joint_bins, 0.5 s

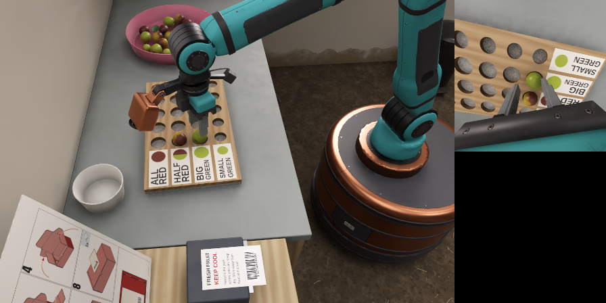R joints -20 17 89 0 74 -12, 772 262 63, 0 0 -100, -53 85 0, 43. Camera 703 902 721, -1 -64 -77, -100 1 0

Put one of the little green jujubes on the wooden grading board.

158 129 122 128 133 114 100
